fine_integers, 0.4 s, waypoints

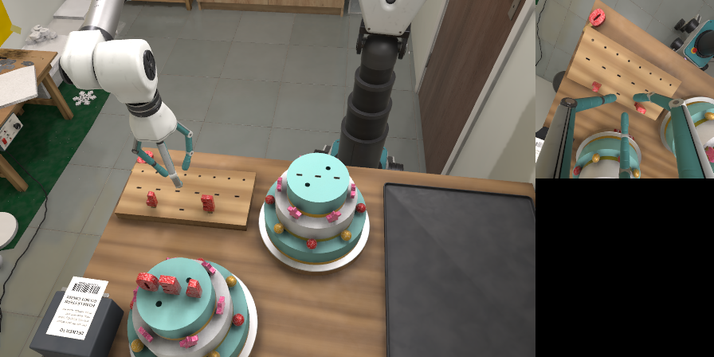R 580 -389 962, -4 2 -100, -11 99 3, 37, tips 0 -25 199, 22 13 200, -21 12 200. Base. Camera 1036 -25 1638, -58 -19 -79, -27 96 -4
57963,-38920,96241,1653,-30990,-382,3681,0,-2469,19930,2160,1261,19965,-2137,1241,19974,0,0,0

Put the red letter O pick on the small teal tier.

56642,-43875,94840,3786,-31138,8,3716,0,-2473,19927,2148,1265,19970,-2162,1266,19982,-2,-9,-1
